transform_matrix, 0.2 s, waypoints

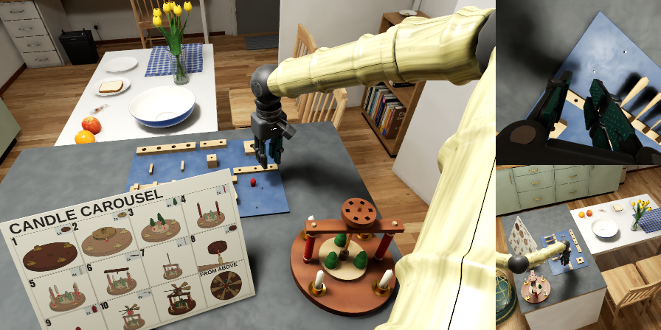R 810 -302 108, 0 0 -100, -37 93 0, 30. Base. Camera 158 -214 698, 73 -3 -69, -8 -100 -4
matrix: -0.929 -0.371 -0.003 0.810 -0.371 0.929 -0.001 -0.302 0.004 0.000 -1.000 0.108; gripper: 0.030
base: 0.000 0.000 0.000

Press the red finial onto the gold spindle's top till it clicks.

matrix: -0.801 -0.599 -0.003 0.805 -0.599 0.801 -0.001 -0.282 0.003 0.001 -1.000 0.105
